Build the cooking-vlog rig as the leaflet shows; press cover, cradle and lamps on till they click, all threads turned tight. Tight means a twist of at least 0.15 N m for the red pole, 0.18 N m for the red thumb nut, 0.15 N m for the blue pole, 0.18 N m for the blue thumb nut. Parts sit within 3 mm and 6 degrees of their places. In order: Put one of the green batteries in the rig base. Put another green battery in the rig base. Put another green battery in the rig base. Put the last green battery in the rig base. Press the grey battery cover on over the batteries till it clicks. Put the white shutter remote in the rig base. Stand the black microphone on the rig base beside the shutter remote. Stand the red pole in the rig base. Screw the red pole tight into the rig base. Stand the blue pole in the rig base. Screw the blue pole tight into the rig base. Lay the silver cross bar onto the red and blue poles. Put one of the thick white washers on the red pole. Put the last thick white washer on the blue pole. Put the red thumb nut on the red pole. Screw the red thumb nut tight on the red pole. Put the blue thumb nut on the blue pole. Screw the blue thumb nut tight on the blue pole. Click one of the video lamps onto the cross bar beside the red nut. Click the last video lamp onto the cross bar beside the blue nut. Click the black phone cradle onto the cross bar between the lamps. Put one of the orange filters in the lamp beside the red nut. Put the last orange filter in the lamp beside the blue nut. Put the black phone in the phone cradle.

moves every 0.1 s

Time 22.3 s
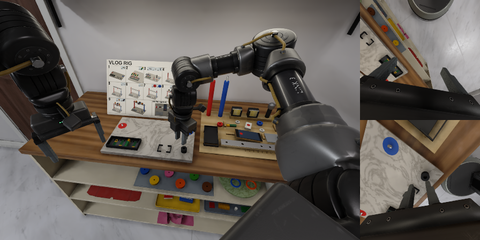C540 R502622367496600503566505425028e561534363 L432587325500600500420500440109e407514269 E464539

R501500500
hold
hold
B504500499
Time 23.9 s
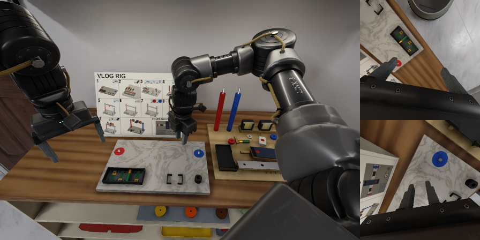C540 R502622367497600503566504425028e561533363 L432587325500600500420500440109e408514269 E464539

B499502453
R503501501 L503500503 B500502438
R503502502 B500502432
L502500501 B500502433
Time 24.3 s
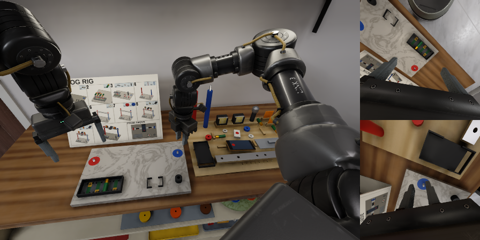C540 R502622367497600503566504425028e558533363 L432587325500600500420500440109e406514266 E464539

B500502441
B500502455
L498500499 B500502476
R497500500
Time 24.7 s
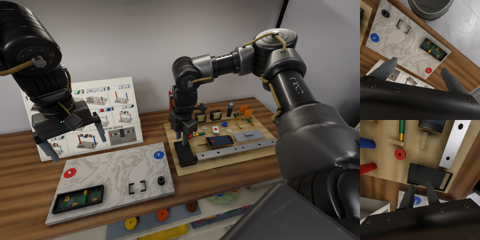C540 R502622367496600503566505425028e561534363 L432587325500600500420500440109e407514269 E464539

L496500498
R497499499 L498500498
hold
hold
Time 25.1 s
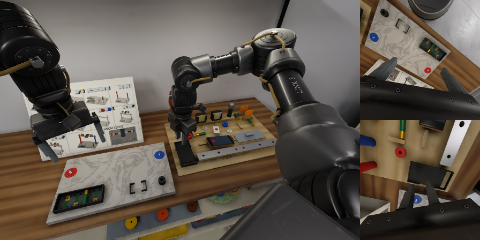C540 R502622367497600503566505425028e562533363 L432587325500600500420500440109e407514269 E464539

hold
hold
hold
R508502509500504500500 B500500500
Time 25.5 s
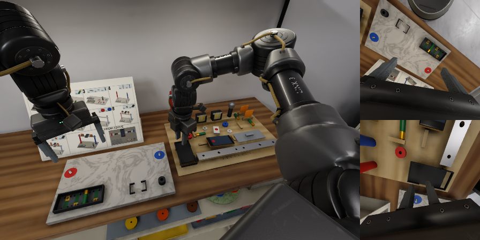C540 R502622367497600503566505425028e561533363 L432587325500600500420500440109e407514269 E464539

R518506519499509500500
R530510531498514499500
R536513537498517499500
R539513541498518499500
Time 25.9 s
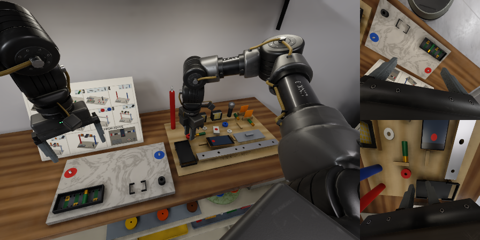C540 R513626379498600501551502414028e568537363 L432587325500600500420500440109e407514269 E464539

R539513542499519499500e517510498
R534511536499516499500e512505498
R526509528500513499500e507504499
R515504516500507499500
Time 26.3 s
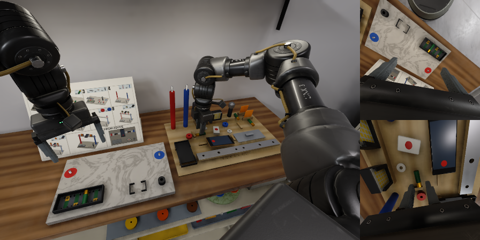C540 R524630391499600500534500406028e574540362 L432587325500600500420500440109e407514269 E464539

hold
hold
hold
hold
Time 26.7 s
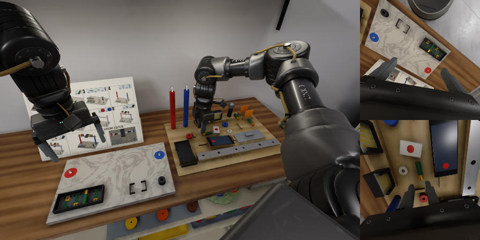C540 R526630393500600500532500405028e574540362 L432587325500600500420500440109e407514269 E464539

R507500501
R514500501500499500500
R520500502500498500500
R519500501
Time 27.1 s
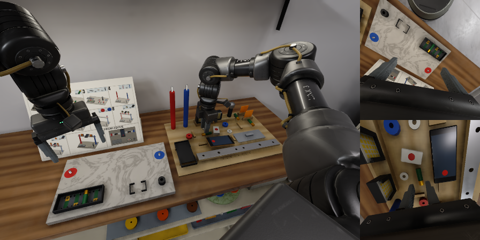C540 R531630393500600500533500406028e577541361 L432587325500600500420500440109e407514269 E464539

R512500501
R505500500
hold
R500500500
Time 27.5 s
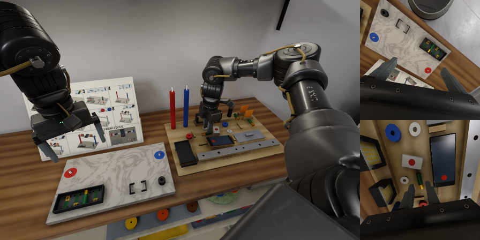C540 R533630393500600500534500406028e580541360 L432587325500600500420500440109e407514269 E464539

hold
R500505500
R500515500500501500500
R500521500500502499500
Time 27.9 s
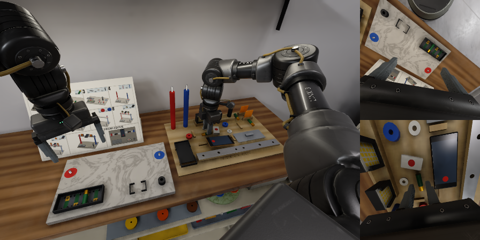C540 R533634394500600500533500406028e579542361 L432587325500600500420500440109e407514269 E464539

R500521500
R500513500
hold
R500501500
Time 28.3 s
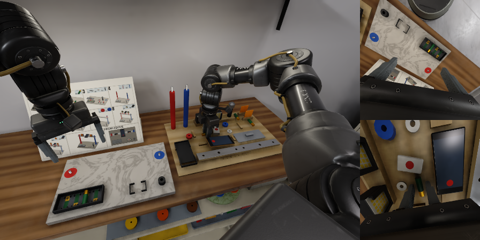C540 R533638393501600500532500405028e578545361 L432587325500600500420500440109e407514269 E464539

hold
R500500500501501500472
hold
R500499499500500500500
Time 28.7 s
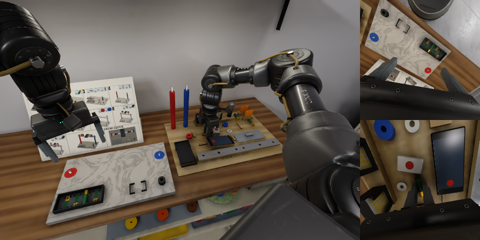C540 R533638394501600501531500405014e578545361 L432587325500600500420500440109e407514269 E464539

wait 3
R500500500
hold
hold
R500491500
R499482498500499500500
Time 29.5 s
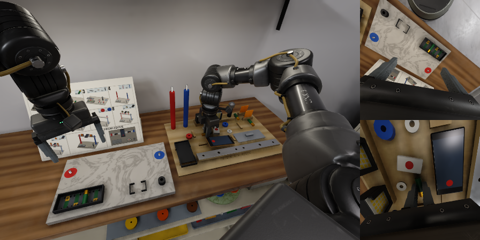C540 R533638393501600500532500405013e578545361 L432587325500600500420500440109e407514269 E464539

R492476487500493501500
R486478474500486500500
R480480465500481500500e500486498
R479482462499480500500e499484498
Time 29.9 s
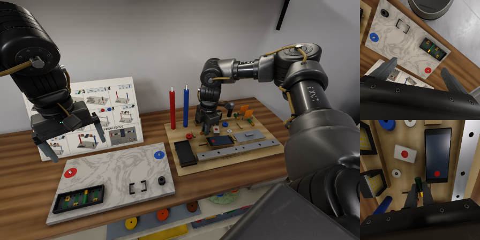C540 R529629386500600501545501411013e580541360 L432587325500600500420500440109e407514269 E464539

R478482460499479501500
R479483461499480501500
R481484465499481501500
R485487471499485500500e491487500
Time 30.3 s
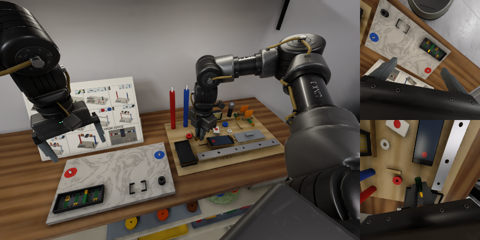C540 R521623371499600500567501426013e578535360 L432587325500600500420500440109e407514269 E464539

R490492482499490500500e493489500
R496497492500496500500
hold
hold
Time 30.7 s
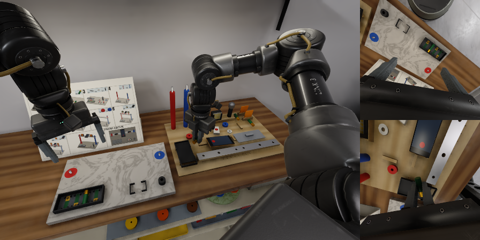C540 R519621367499600500573501432013e576533360 L432587325500600500420500440109e407514269 E464539

R500500501
B500500503
B499500511
B497500523
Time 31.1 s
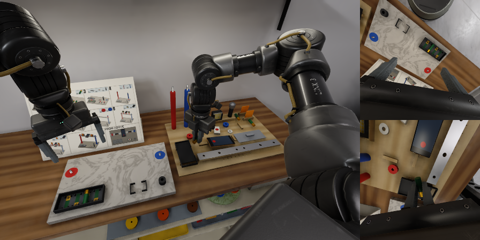C540 R518621367499600500573501432013e575533360 L432587325500600500420500440109e407514269 E464539

R499499499 L499500499 B496500536
R498499499 B495500547
B494500558
L498500499 B492500566
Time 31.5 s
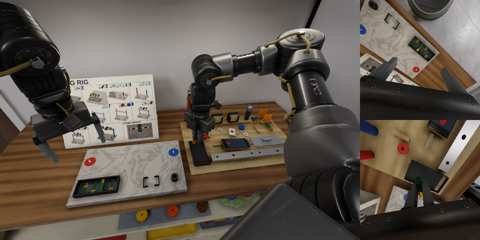C540 R518621367499600500573501432013e576533360 L432587325500600500420500440109e407514269 E464539

R499499499 B491499573
B491499579
R499499499 B491499583
L499500499 B490499584
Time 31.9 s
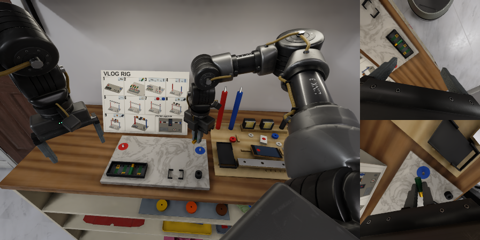C540 R518621367499600500573501432013e576533360 L432587325500600500420500440109e407514269 E464539

B490499585
B490499581
B491499578
B492500570
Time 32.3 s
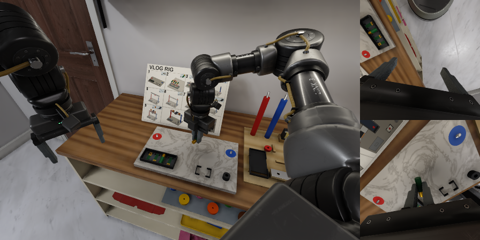C540 R518621367499600500573500432013e576533360 L432587325500600500420500440109e407514269 E464539

B493500563
L501500501 B494500553
B495500543
B496500532
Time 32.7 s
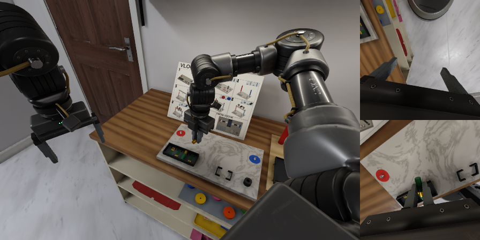C540 R518621367499600500573500432013e576533360 L432587325500600500420500440109e407514269 E464539

R502500500 B497500519
R502500500 L501500501
R503500500 L502500501
hold
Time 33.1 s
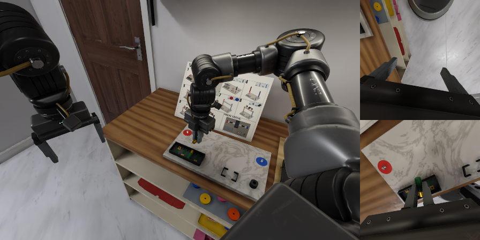C540 R518621367499600500573501432013e576533360 L432587325500600500420500440109e407514269 E464539

hold
hold
E499500
E487498
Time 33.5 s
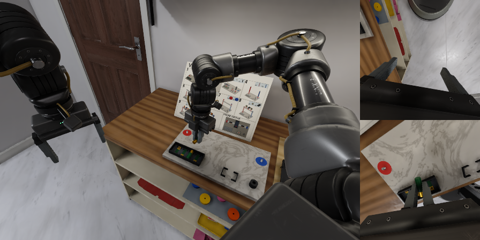C540 R519621367499600500573501432013e576533360 L432587325500600500420500440109e407514269 E464539

E461495
E426491
E396488
E380486
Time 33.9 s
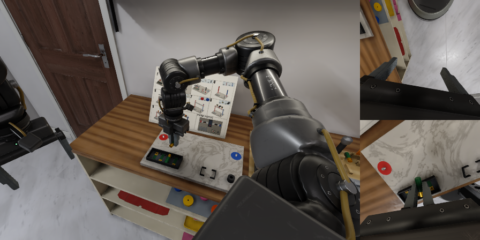C538 R495622367499600500584501445013e553534370 L416588311500600500431500428109e402514252 E454538

E384486
E408489
E444493
hold
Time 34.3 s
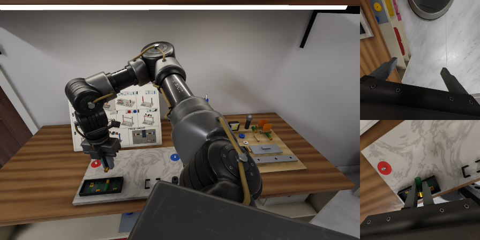C535 R431623348499600499599501490013e482535377 L388589262500600500472500404109e402516203 E427534

hold
hold
hold
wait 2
R495503493500496500500
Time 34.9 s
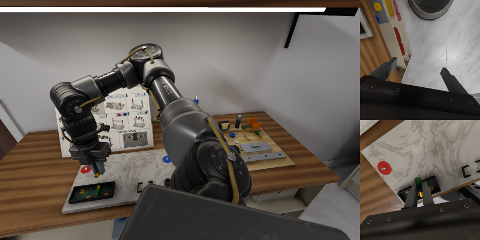C535 R427623345499600499600501493013e477535377 L387589258500600500475500403109e403516200 E425534

R489507485500491500500
R482512475501486500500
R479514471501484500500
R483517475501486500500
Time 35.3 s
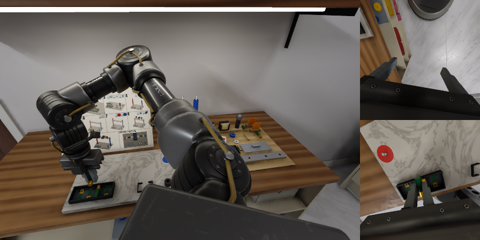C535 R422627338500600500600500509013e467536372 L387589258500600500475500403109e403516200 E425534

R490517483500491500500
R497512492
hold
R500500499500499500500
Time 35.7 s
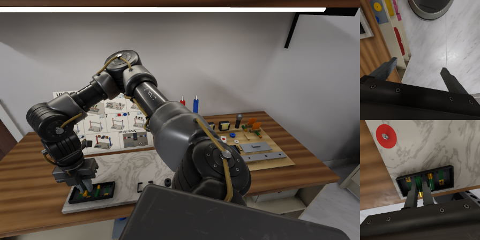C535 R419632333500600500599500517013e462538369 L387589258500600500475500403109e403516199 E425534

hold
hold
hold
R501501500
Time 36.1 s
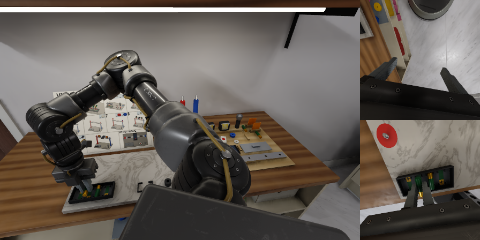C535 R419632333500600500598500518013e462538369 L387589258500600500475500403109e403516200 E425534

R500503500
R500504499
R499505499
R500505500
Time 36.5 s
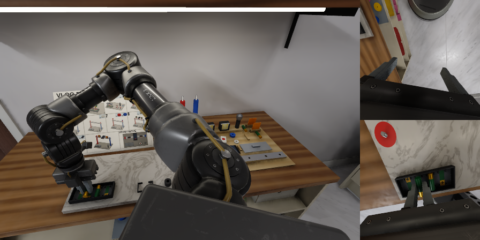C535 R419633333500600500598500518013e461539369 L387589258500600500475500403109e403516200 E425534

R500504502
R500503502
R500503501
R500505500
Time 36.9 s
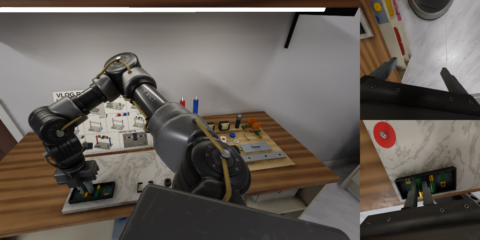C535 R419634333500600500598500518013e461540369 L387589258500600500475500403109e402516200 E425534

R500507500
R501508499
R501509499
R501510500
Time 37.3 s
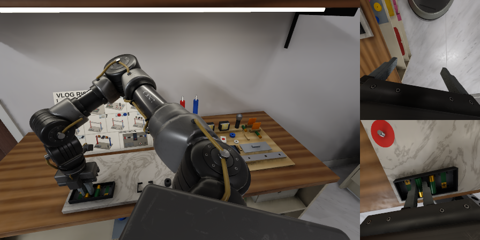C535 R419636333500600500598500518013e460541369 L387589258500600500475500403109e402516200 E425534

R500510500e498504500
R500509500e498501499
hold
hold
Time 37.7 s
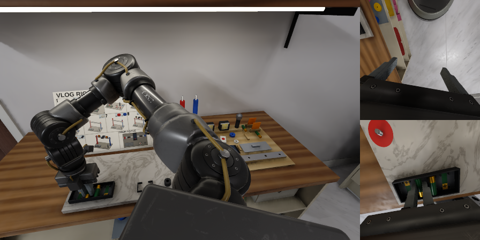C535 R419637333500600500598500517013e460541369 L386589258500600500475500403109e402516200 E425534

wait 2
R501503500
R500501500500500500510
R501500500500500500506
hold
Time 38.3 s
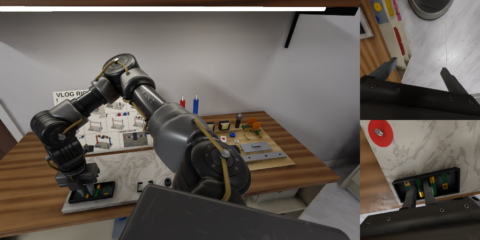C535 R419637333500600500598500517023e460541369 L387589258500600500475500403109e403515200 E425534

R500499500
hold
hold
hold
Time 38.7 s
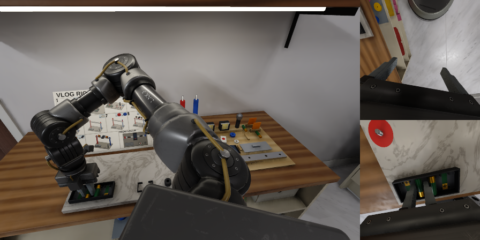C535 R419637333500600500598500517019e460541369 L387589258500600500475500403109e403515200 E425534

R500493500
R502485501
R509479503500499500500
R518479507500498499500
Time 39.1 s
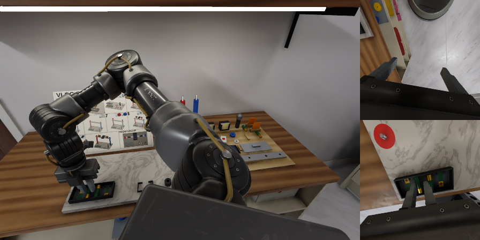C535 R421632334500600500598500518019e462538370 L387589258500600500475500403109e403515200 E425534

R528482512500497499500
R534486515501496500509
R533490514501496500500
R524493510501497500500
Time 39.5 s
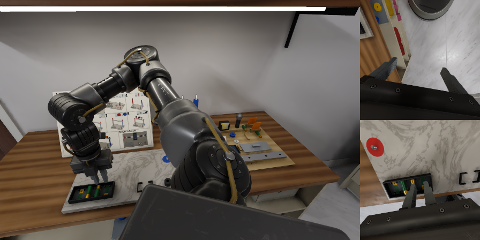C535 R432626339499600501597500523019e473536375 L387589258500600500475500403109e402515199 E425534

R513496506500498499500
R505499502
hold
hold
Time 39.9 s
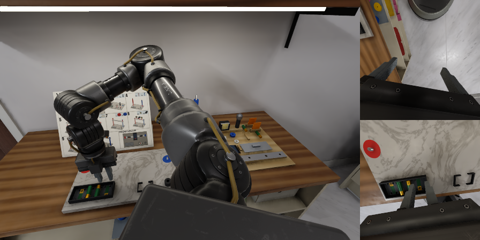C535 R435626340500600501597499524028e477536377 L387589258500600500475500403109e403515200 E425534

hold
hold
hold
B501500498
B502500490
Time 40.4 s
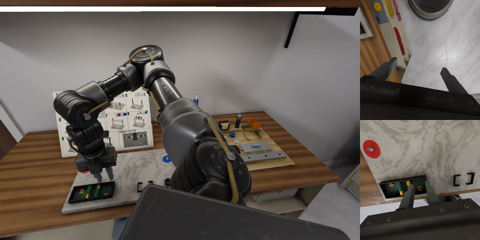C535 R435626340500600501597499524028e477536377 L387589258500600500475500403109e403515200 E425534

B505500478
L500500501 B507500465
R501500501 L501500502 B510500453
B512499443
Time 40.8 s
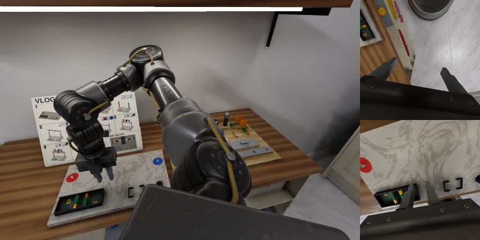C535 R435626340500600501597499524028e474536376 L387589259500600500475500403109e404515197 E425534

R502500501 L501500501 B514499434
L500500501 B516499428
B517499422
L500500501 B518499419
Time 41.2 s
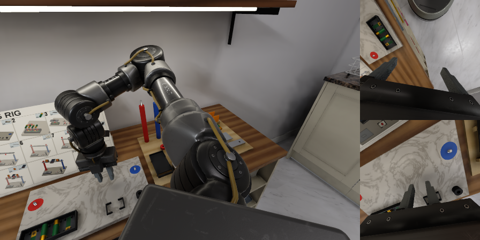C535 R435626340500600501597499524028e474536376 L387589259500600500475500403109e404516197 E425534

B518499416
B518498414
B517498417
B517499421
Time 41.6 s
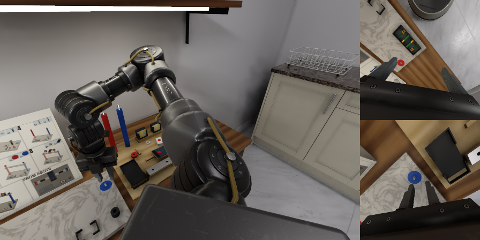C535 R435626340500600501597499524028e474536376 L387589259500600500475500403109e404516197 E425534

B517499427
B515499434
B512499442
B510499453
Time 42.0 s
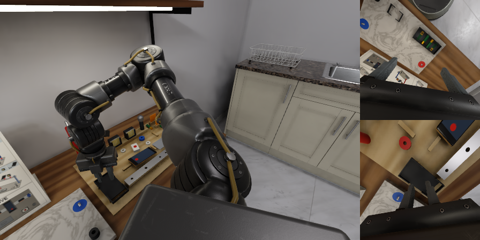C535 R435626340500600501597499524028e475536376 L387589259500600500475500403109e404515198 E425534

R500499499 B508499464
L500499498 B506500476
B503500488
R499500498 L499500497
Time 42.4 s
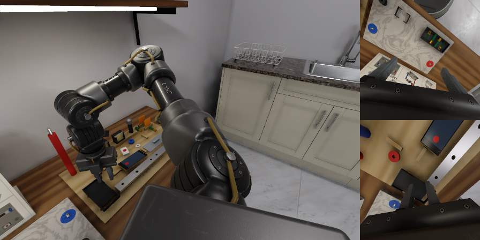C535 R435626340500600501597499524028e477536377 L387589259500600500475500403109e403515200 E425534

hold
R500499499 L501500499
hold
hold
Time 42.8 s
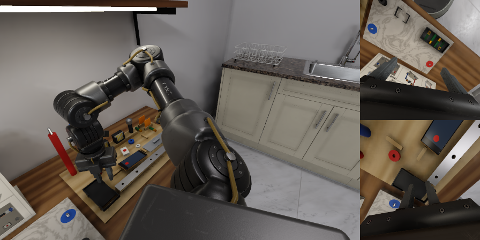C535 R435626340500600501597499524028e477536377 L387589258500600500475500403109e403516200 E425534

hold
hold
E503500
E521501
E552501
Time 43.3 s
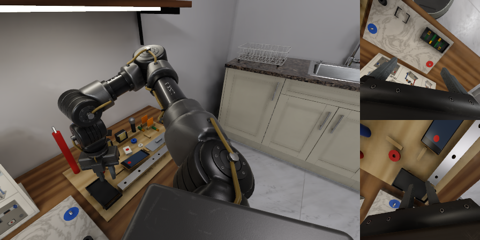C535 R439626343500600501598499520028e482536378 L388589263500600500472500404109e402516203 E427534

E588502
E619502
E638502
E642502
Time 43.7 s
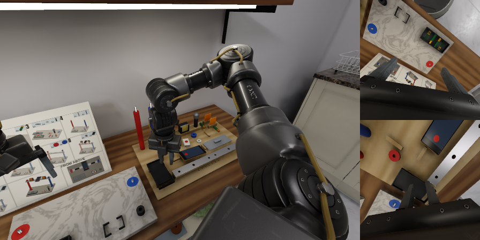C535 R498626359501600501597499474028e553536370 L416589311500600500431500427109e402515251 E454535

E629502
E603501
E566501
hold
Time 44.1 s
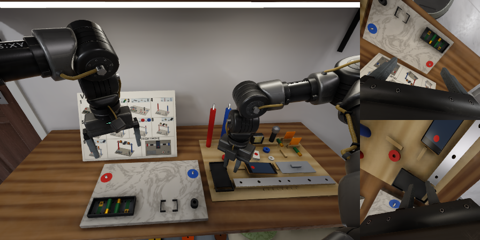C536 R549625350501600500579499439028e604536340 L455589337500600500409500459109e419515288 E476535

hold
hold
hold
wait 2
R512500505500497500500
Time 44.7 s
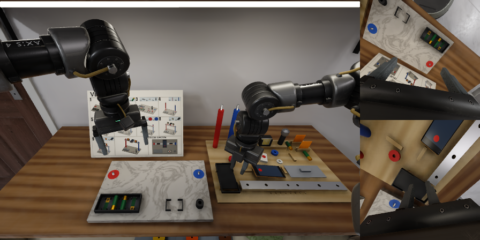C536 R555625348501600500576499435028e609536335 L460589339500600500407500464109e422515292 E479535

R526501511500493500500
R542502517500489500500
R551502520500487500500
R556502523500486500500
